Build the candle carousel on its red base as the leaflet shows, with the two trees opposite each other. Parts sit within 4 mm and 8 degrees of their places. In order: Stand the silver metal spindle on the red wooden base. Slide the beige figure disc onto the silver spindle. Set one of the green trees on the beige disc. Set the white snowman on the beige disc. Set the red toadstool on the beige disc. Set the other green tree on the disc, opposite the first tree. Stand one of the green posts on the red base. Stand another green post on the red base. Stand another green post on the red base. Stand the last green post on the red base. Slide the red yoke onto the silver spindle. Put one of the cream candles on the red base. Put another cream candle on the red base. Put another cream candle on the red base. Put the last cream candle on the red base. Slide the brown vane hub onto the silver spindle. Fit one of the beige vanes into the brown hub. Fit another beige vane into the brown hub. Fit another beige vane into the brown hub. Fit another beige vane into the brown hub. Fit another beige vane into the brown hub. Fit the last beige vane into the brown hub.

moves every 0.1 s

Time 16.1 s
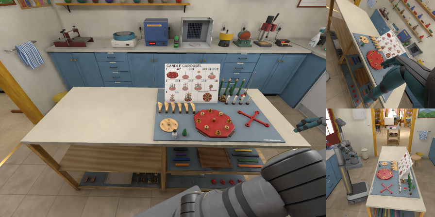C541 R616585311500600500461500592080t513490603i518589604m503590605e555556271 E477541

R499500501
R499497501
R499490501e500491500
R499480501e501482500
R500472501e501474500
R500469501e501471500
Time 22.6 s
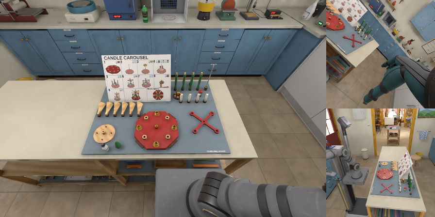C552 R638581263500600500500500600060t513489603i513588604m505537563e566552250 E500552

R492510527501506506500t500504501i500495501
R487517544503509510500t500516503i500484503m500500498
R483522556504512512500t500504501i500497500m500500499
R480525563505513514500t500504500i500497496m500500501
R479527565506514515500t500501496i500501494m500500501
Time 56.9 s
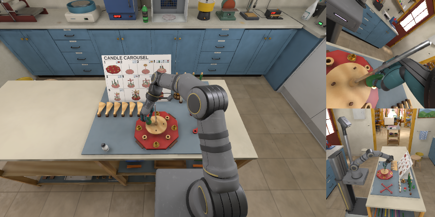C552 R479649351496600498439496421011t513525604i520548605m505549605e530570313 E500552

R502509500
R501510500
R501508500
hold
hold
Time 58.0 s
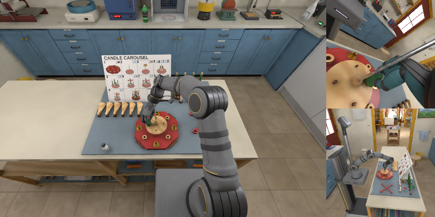C552 R480652351491600496439491421011t512525604i520548605m505549605e530572314 E500552

Rt500499500i500501500m500502500
Rt500498500i500502500m500502500
Rt500498500i500503500m500503500
Rt500494500i500508500m500507500
Ri500509500m500508500
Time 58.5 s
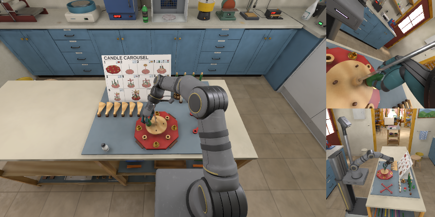C552 R480652351491600496439491421018t512522604i520552605m505553606e530572314 E500552

Rt501497500
hold
hold
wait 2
R501487500
R501475501
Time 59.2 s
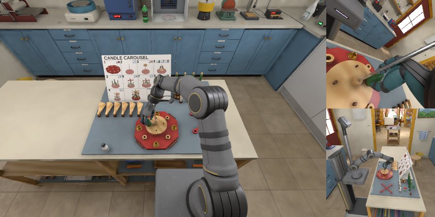C552 R480652351491600496439491421028t513519604i520559605m505559606e530572314 E500552

R501463501
R501458501
R502456500
R501457500t500499500i500501500m501501499
R497460500500501500500
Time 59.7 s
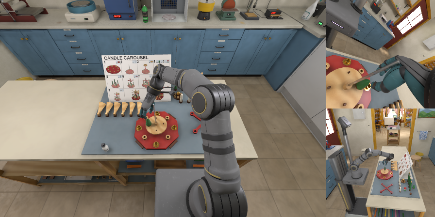C552 R480637351491600496439492421028t513519604i520560605m505559605e532567310 E500552

R490466499499502499500i500502500m500502500
R475475493499505499500
R460486487499509498500t500499500
R449499479499512498500m500501500
R444511473500514497500t500499500e479494487
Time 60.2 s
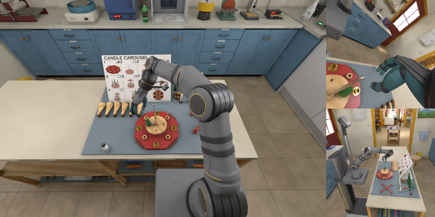C552 R470628348493600496433492426031t513517604i520562605m505561605e528564307 E500552

R442520468501515497500
R443525466501516497500t500499500i500501500m500501500
R444527465502516498500
R444528465501516498500
R444529466501515498500
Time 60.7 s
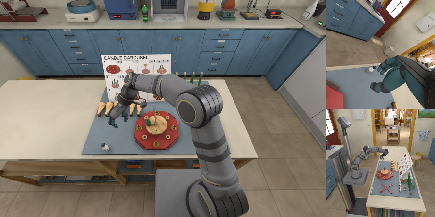C552 R447637336496600498419496441033t513517604i520562605m505562605e520563302 E500552

R445531467501516498500
R447534468501516498500
R451537470501516499500
R461538476501513499500
R472535483501511499500
